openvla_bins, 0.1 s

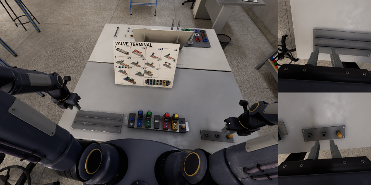R 453 197 627, 0 55 83, 99 9 -6, 28. L -349 83 667, 0 55 83, 99 9 -6, 32. Base. Head 6 57. Camera 737, 0 -55 -84

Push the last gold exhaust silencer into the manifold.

140 133 132 128 128 128 65 128 128 128 128 128 128 74 128 128 128 128 128
